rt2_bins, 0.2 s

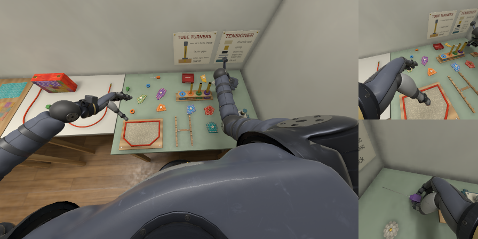R 546 -544 841, 38 -22 -90, -49 -87 0, 8, tips 15 30 124, 16 62 126, 7 44 68, -10 41 59, -21 40 54. L 470 111 1012, -17 -54 -83, -96 30 0, 96, tips 15 12 123, 21 -106 124, 4 -106 125, -13 -107 122, -28 -104 102. Base. Camera 108 -21 1499, 41 -14 -90, -33 -94 0

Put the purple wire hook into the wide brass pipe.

0 128 128 133 128 128 128 255 128 128 128 128 128 128 128 128 127 128 128 127 128 128 127 128 128 128 128 128 128 0 128 128 128 128 128 128 128 128 128 128 128 128 128 128 128 128 128 128
